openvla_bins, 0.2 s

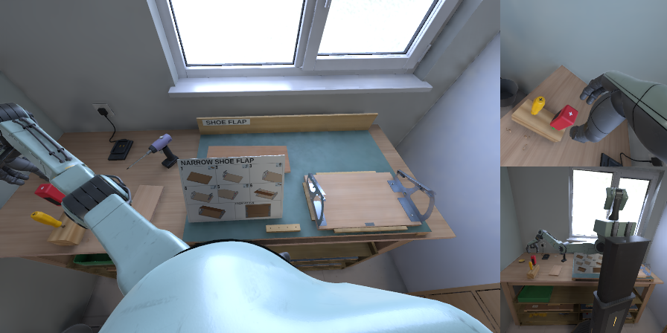R -734 40 635, -1 60 80, -100 4 -4, 67, tips 20 13 149, 31 100 150, 8 100 150, -13 48 80. Base. Head -20 52. Camera 799, 0 -61 -79

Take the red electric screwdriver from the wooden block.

124 137 127 127 128 127 150 128 128 128 128 128 128 128 128 128 128 128 128 128 128 128 128 128
